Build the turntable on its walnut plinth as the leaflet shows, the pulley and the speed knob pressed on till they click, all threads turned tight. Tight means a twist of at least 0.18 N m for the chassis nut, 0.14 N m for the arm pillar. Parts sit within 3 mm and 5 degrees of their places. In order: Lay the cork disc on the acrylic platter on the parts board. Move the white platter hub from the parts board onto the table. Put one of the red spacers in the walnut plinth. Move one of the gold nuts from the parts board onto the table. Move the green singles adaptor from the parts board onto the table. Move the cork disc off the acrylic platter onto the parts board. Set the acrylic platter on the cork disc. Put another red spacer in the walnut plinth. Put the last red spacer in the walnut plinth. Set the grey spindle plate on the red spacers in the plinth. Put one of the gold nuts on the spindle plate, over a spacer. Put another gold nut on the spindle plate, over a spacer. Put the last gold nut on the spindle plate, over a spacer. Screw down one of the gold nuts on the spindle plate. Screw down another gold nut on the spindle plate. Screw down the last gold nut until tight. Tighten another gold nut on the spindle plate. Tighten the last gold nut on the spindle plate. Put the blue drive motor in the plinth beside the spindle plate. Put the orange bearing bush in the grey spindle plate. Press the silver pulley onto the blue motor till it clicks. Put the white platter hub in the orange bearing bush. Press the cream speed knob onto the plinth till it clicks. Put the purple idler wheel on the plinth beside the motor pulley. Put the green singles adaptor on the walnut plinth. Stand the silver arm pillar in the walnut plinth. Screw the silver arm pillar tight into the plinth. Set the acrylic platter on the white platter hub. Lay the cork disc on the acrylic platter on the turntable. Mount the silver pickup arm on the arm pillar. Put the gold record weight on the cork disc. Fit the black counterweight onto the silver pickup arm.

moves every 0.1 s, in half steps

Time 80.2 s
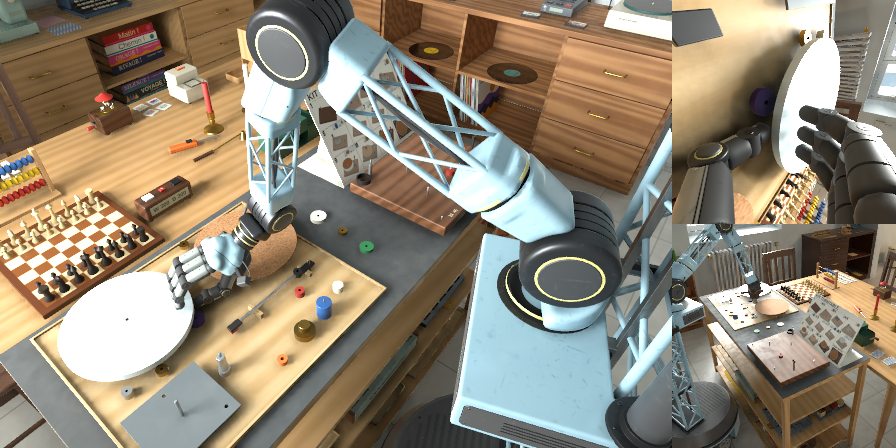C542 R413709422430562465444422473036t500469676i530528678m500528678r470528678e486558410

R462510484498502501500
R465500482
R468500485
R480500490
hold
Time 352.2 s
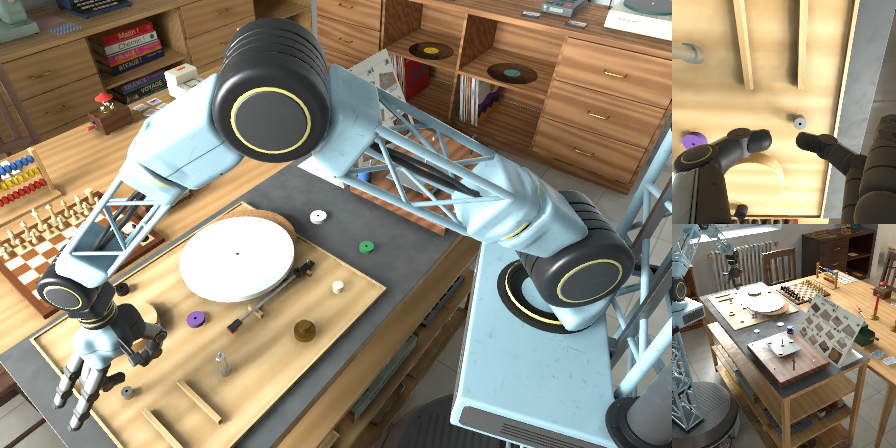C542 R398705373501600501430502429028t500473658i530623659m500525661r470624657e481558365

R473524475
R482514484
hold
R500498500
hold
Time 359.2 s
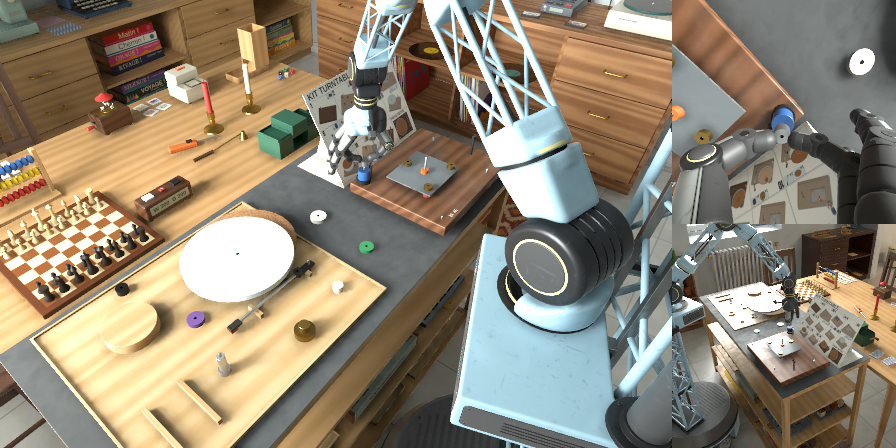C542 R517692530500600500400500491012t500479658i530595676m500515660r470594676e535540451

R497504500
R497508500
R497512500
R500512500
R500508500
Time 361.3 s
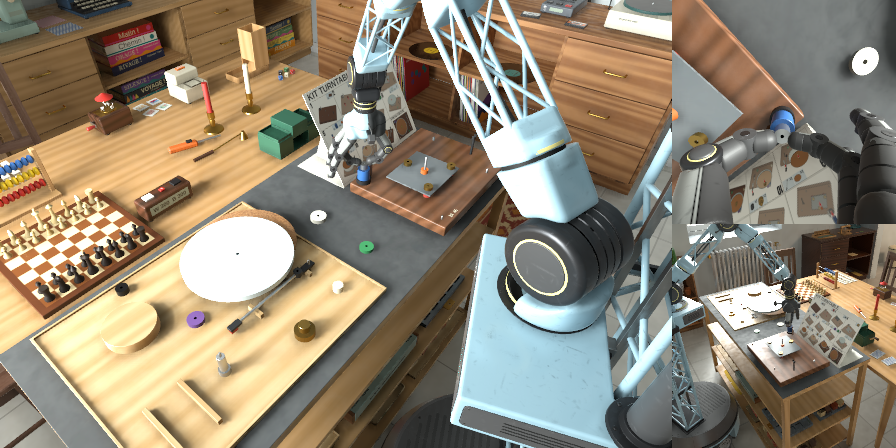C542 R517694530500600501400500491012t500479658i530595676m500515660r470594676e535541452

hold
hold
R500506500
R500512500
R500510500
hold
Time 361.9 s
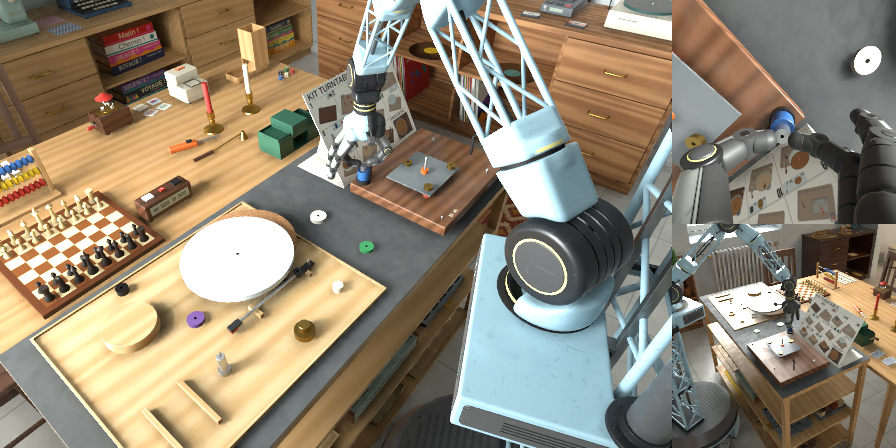C542 R517696530500600501400500491012t500479658i530595676m500515660r470594676e535542453

hold
R500502500t500505497m500492496
Rt500502499m500497499
Rt500499500m500501500
hold
Rt500498500
Rm500502500
Rt500496500i500502499m500504500r500502499
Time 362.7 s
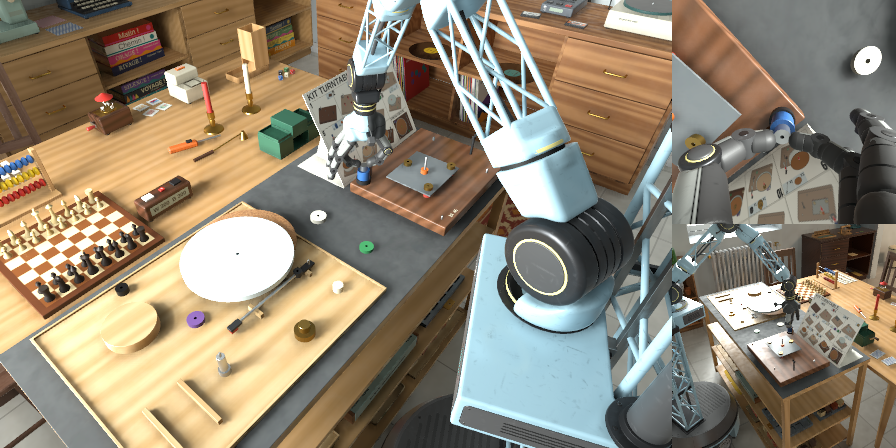C542 R517696530500600501400500491016t500477658i530595676m500516660r470594676e535542453

Rt500494500i500511494m500510500r500511495
Rt500491500i500517491m500511500r500520489
Rt500490500i500517490m500511500
Rt500489502i500515490m500511500r500515490
Rt500492503i500513490m500509502r500511492
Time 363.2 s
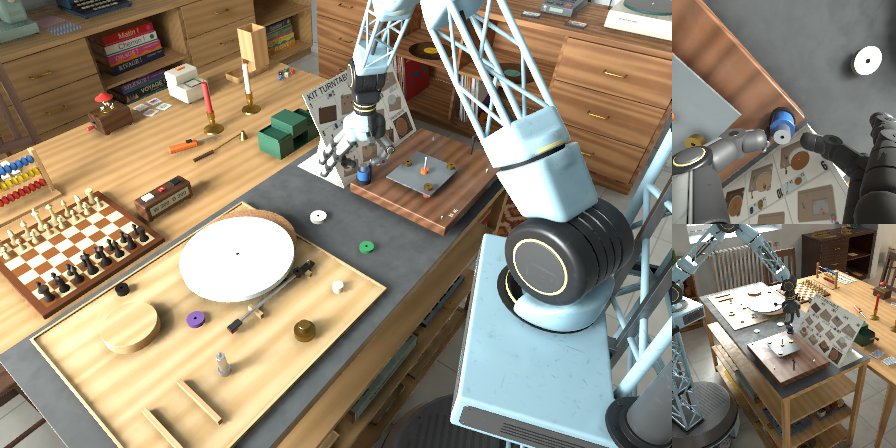C542 R517696530500600501400500491040t500467658i530614665m500530660r470614665e535542453

Rt500496501i500510492m500505501r500509493
Ri500506495r500506495
R496496495m500501500r500504497
R477478477500508500500i500502499
R453464456498518501500
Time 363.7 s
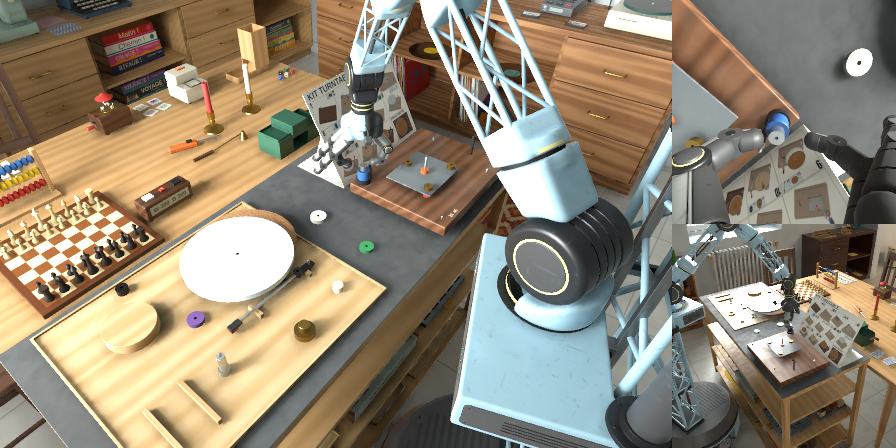C542 R514693527500600500400500495049t500463659i530625657m500535661r470625657e534541451

R427490436498528501500e452488451
R414534423500534503500e431508458
R406560419501536502500e425522463
R411558420501534502500
R435548439501526502500
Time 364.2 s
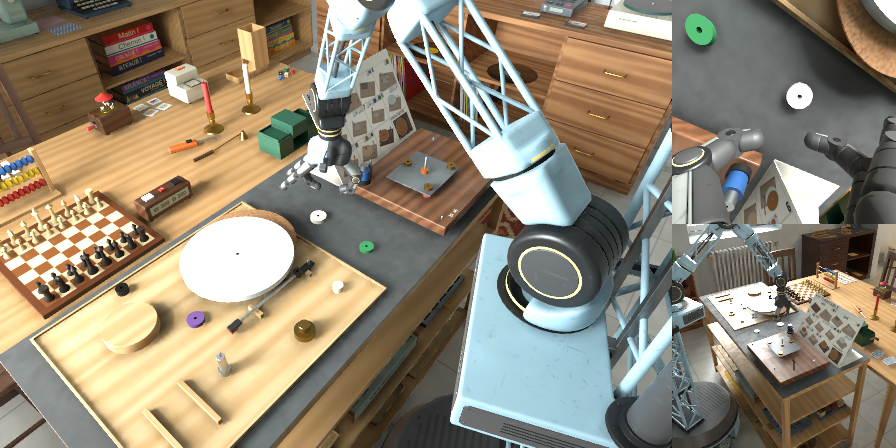C542 R491703507499600501403498525049t500463659i530625657m500535661r470625657e518542440

R459544461498516501500
R472542474498510501500
R474538477501508502500
R482524484501506502500
hold
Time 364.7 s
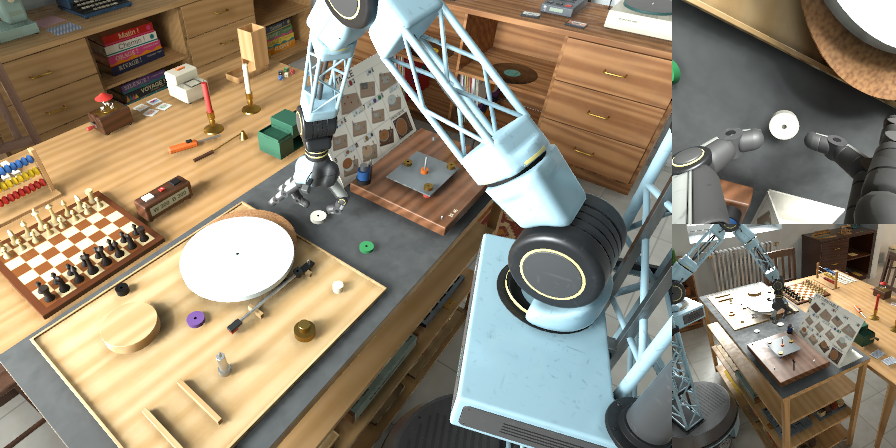C542 R485712501498600501406498533049t500463659i530625657m500535661r470625657e510548438

hold
hold
R497528500
R498552501
R500542503
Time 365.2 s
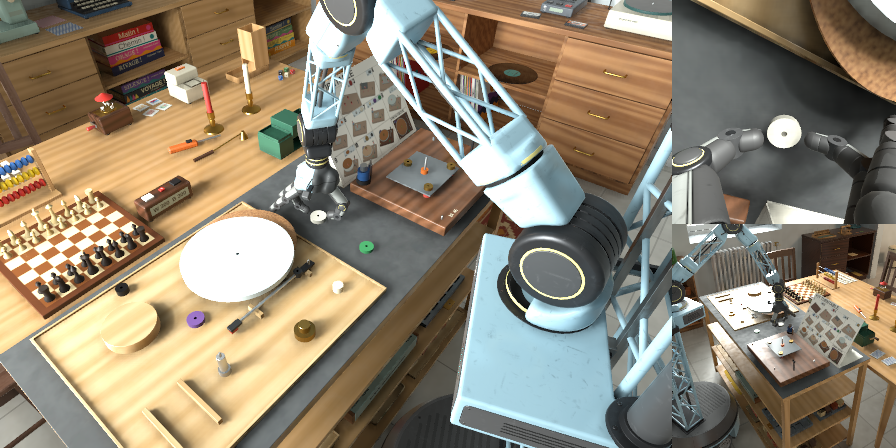C542 R485719502498600501406498534049t500463659i530625657m500535661r470625657e509552441

R500512500
hold
hold
Rt500501499m500498499
R500500500t500505499m500495499
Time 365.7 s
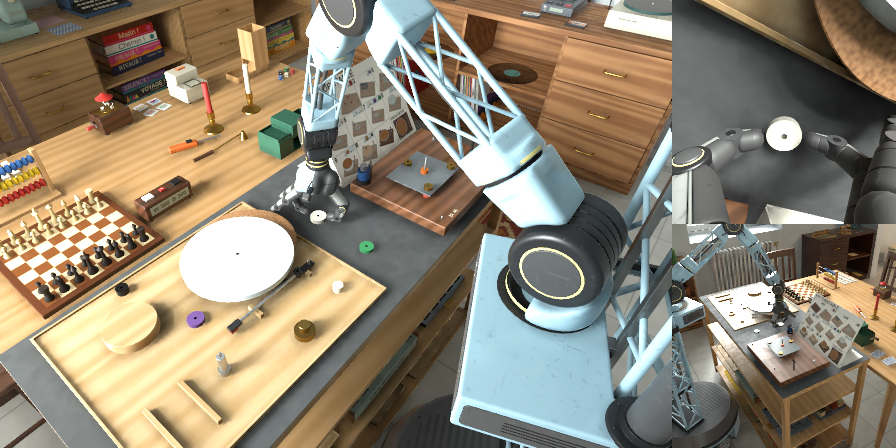C542 R485719501498600501406498534048t500463659i530625657m500535661r470625657e509553442

Rm500495499
hold
Rt500502499m500495499
Rt500504500m500495500
Rt500506500m500495500
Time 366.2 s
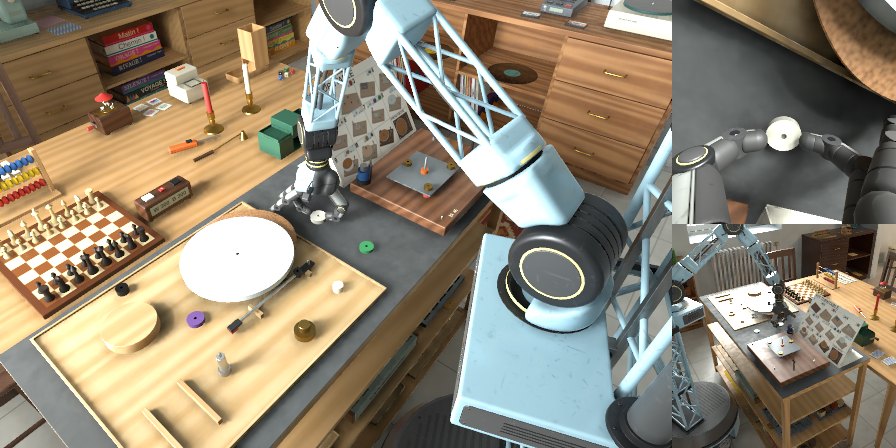C542 R485719501498600501406498534037t500468658i530625657m500529660r470625657e509553442

Rt500502499m500497499
Rt500503498i500497503m500494497r500498502
Ri500496504r500496503
Rr500496503
Ri500497503r500497503
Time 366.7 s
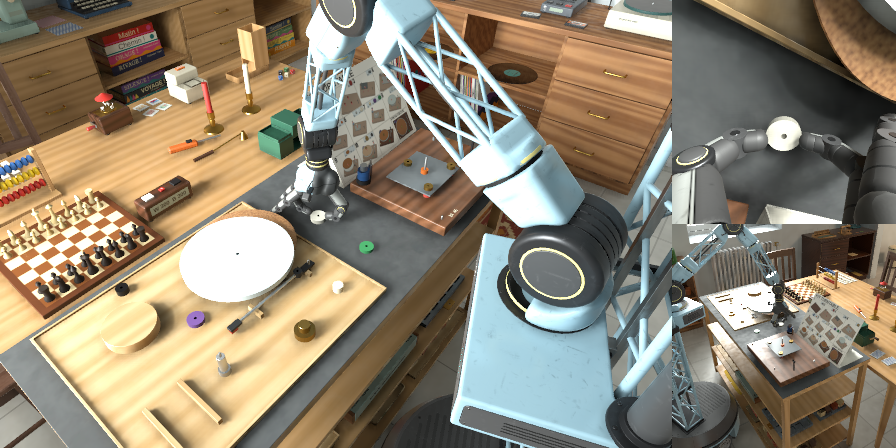C542 R485719501498600501406498534037t500468658i530620661m500529660r470620661e509553442

Rt500504498i500498502m500493497r500493505
hold
R500498500t500505498i500497502m500491496r500494504
Rt500506498i500497502m500490496r500495504
R500496500t500507498r500495504
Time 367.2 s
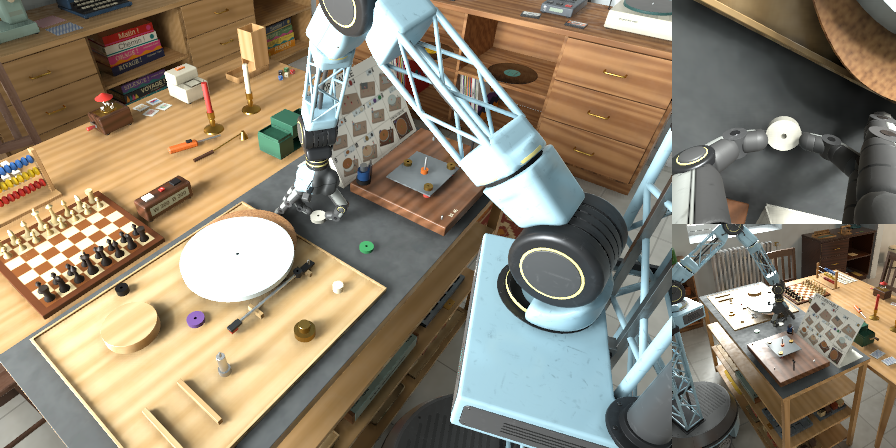C542 R485718501498600501406498534037t500468658i530613667m500529660r470612667e509552442

R500496500i500501499m500489495r500494504
R500494500
R500494500t500508497i500502498m500487495
Rt500509496i500502498m500486494r500496502
hold
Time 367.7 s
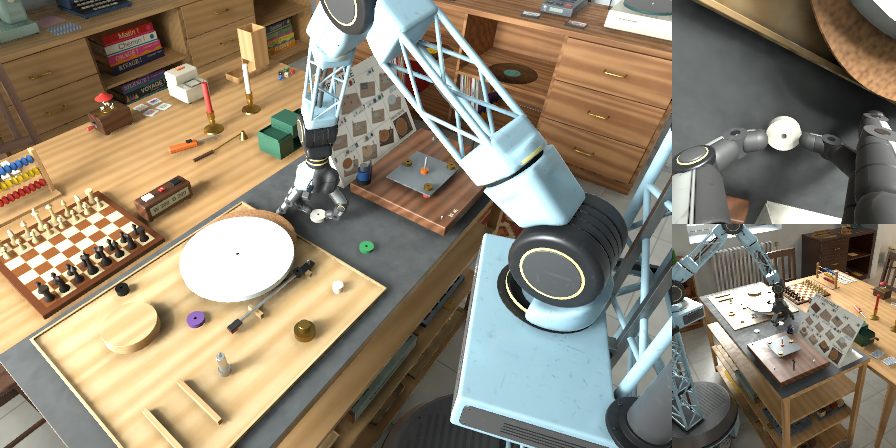C542 R485717501498600501406498534037t500468658i530607671m500529660r470605671e509552441

Rt500510496i500503498m500484494r500496502
Rm500484493r500496502
R506494501t500511496i500503498m500483493r500496502
R533464512t500511495m500482492r500496502
R564434526t500512495i500500499r500496502
R594428538m500481491r500496502e562448502
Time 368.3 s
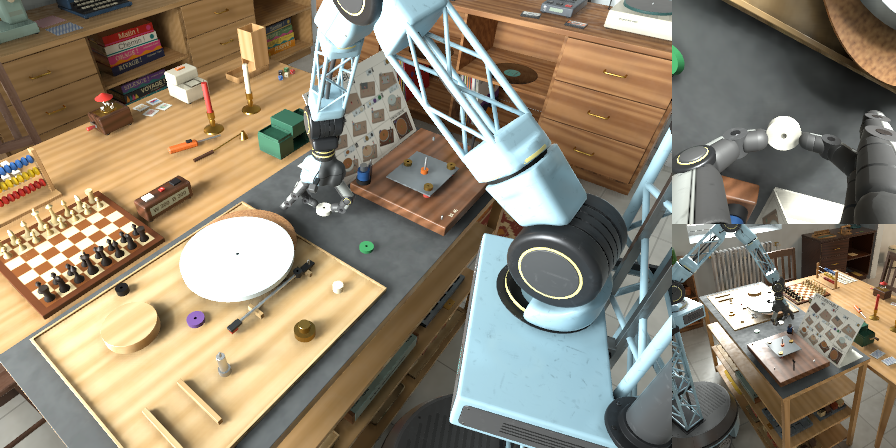C542 R491710504498600501406498533033t500470658i530608670m500526660r470599674e515546441

R610444543t500512495m500483492r500496502e565458512
R615454547i500503498
R618454547
R618454547
R617456545
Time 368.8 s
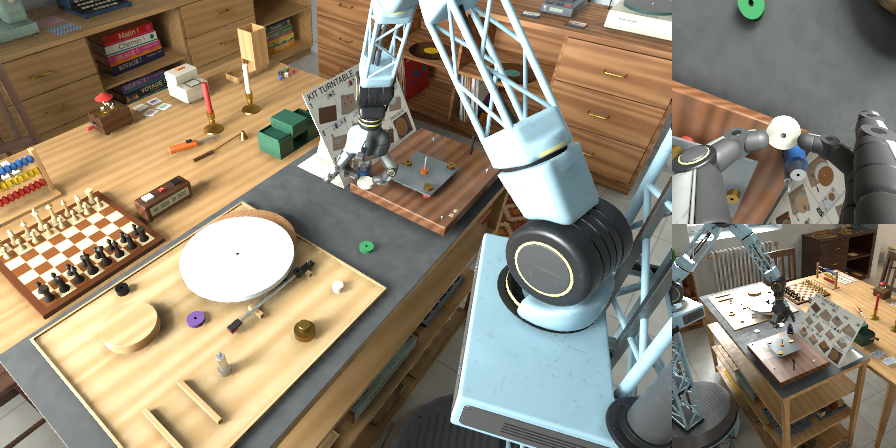C542 R521697516497600501406497533034t500469659i530604673m500527660r470596676e534536445

R617456548
R617454548
R615456547e554486511
R610462543
R582480533
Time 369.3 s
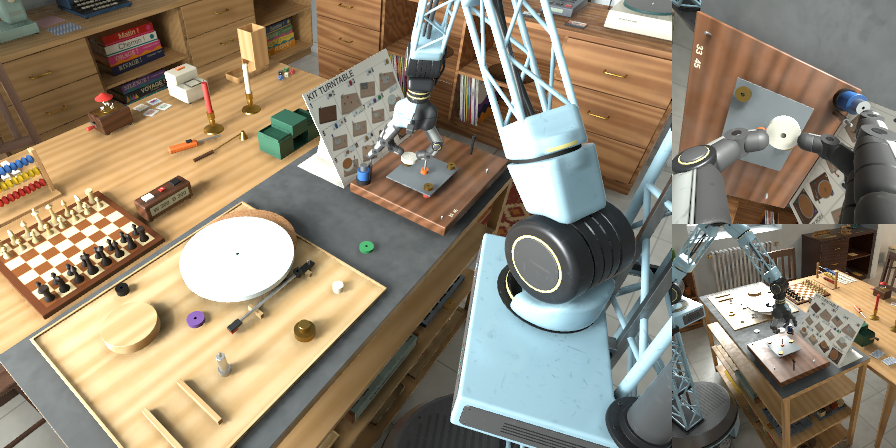C542 R552685528497600501406497533034t500469659i530605672m500527660r470596676e550531449

R554502521
R538514516
R534512514
R525506509
hold
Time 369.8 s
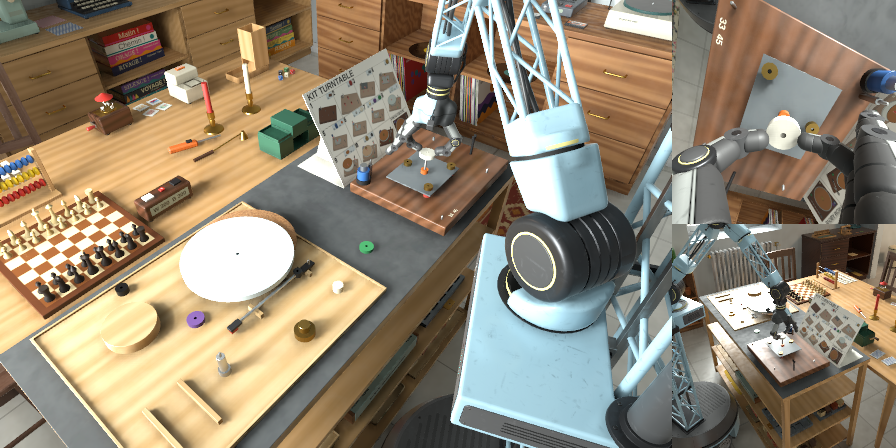C542 R563687532498600501406497534034t500469659i530605672m500527660r470596676e556533453

hold
hold
hold
hold
R497504502498500491500
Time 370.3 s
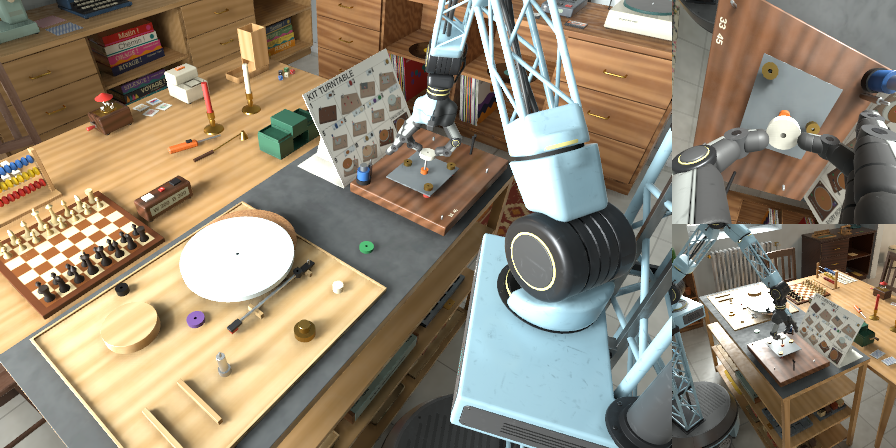C542 R563687533498600501406498534034t500469659i530605672m500527660r470596676e556533453

R494508505495500484500
R491514505496500485500
R497514502
R502510499
hold
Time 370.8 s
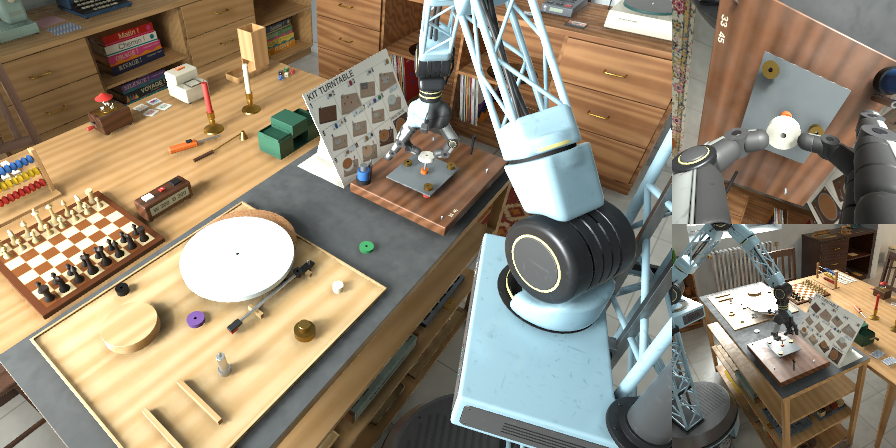C542 R562690533506600499406506534034t500470659i530605672m500527660r470596676e548537455

hold
hold
R500518500
R500536500
R500546500
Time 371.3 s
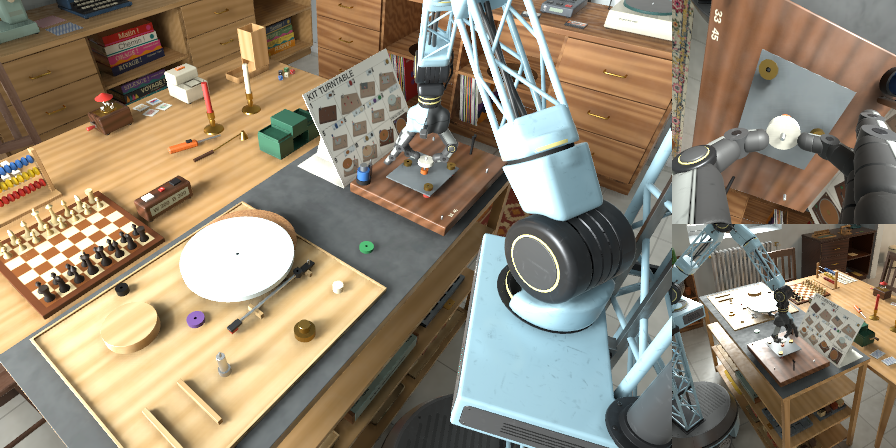C542 R562695533506600499406506534034t500469659i530605672m500527660r470596676e548539457

R500540500
R500524500501500502500
hold
hold
hold
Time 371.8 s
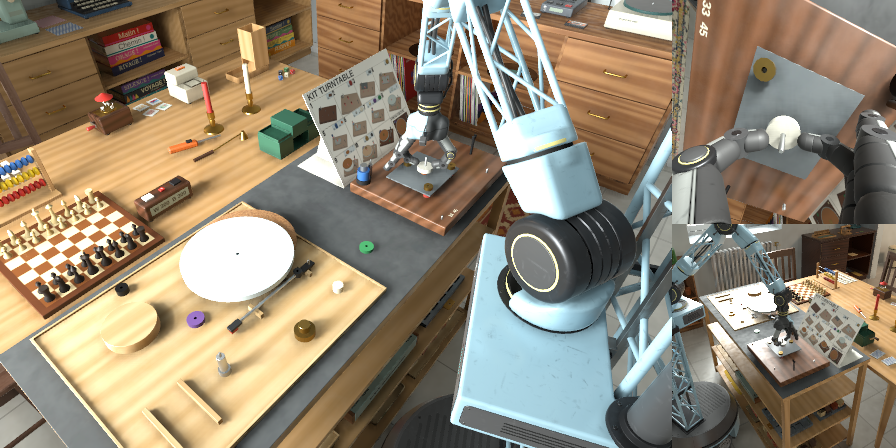C542 R562699533506600499406506534034t500469659i530605672m500526659r470596676e548542460

Rt500506497i500502499m500491497
Rt500501500i500501500m500499500
Rt500499500m500501500
hold
R500502500t500498500m500502500
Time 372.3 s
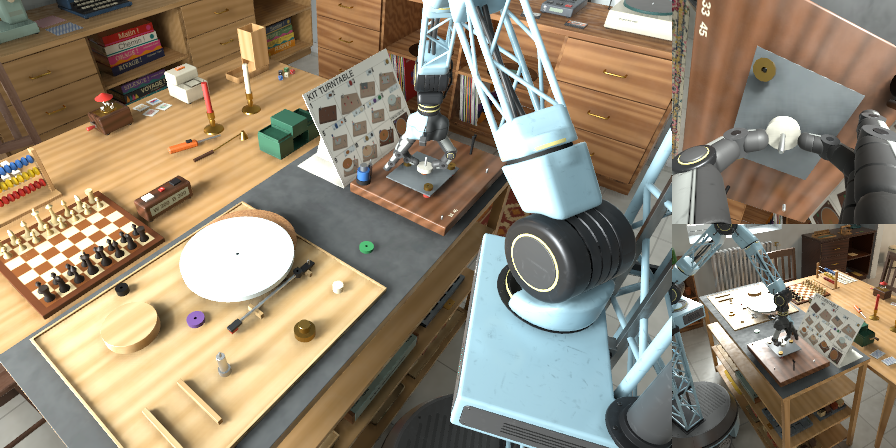C542 R562699533506600499406506534035t500469659i530605672m500527659r470596676e548542460

Rt500498500i500502499m500502500r500502499
Rt500495500i500503498m500505500r500504498
Rt500494501i500509494m500507502r500515492
Ri500513491r500517490
Ri500512490r500516490
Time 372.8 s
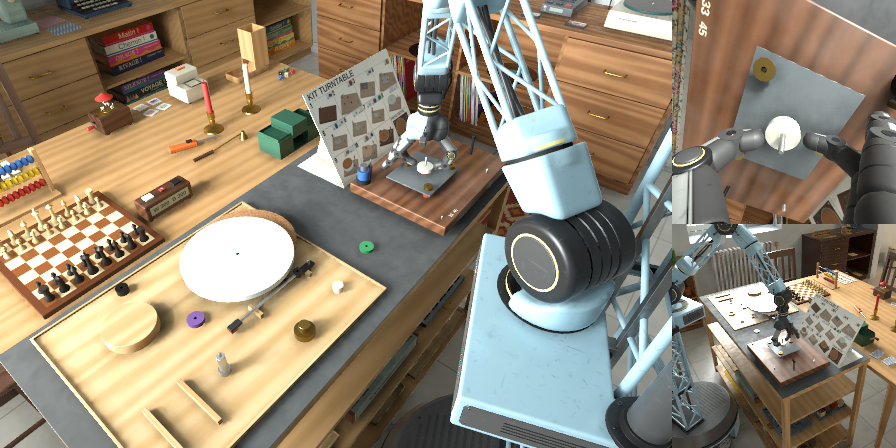C542 R562699533506600499406506534047t500463659i530613667m500534661r470608669e548542460

R496472495t500499500i500510492r500514490
R494424489500498500500i500509492m500501500r500511492e497458454
R479410463500492500500r500508494
R453442427498484501500
R436486403498478501500i500505496
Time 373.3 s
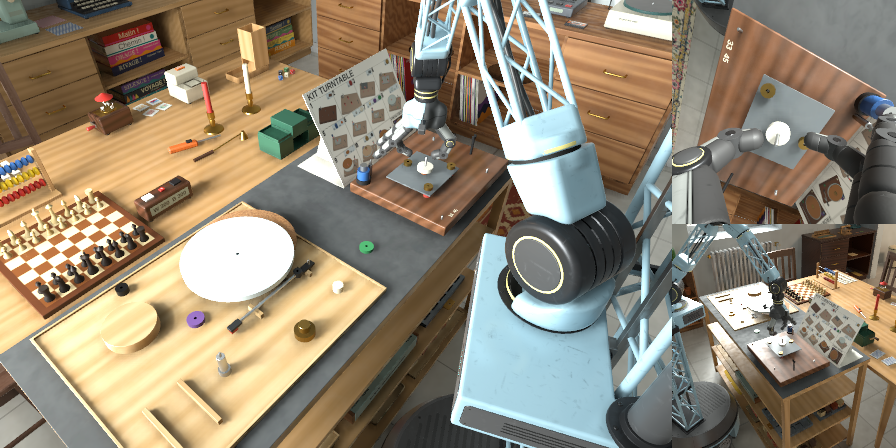C542 R557686525505600500404505528049t500463659i530621661m500535661r470624658e548531448

R432508394498476501500r500501499
R430518392498476501500r500502498
R432522394498476501500i500501499
R432524394498476501500
R432522394498476501500
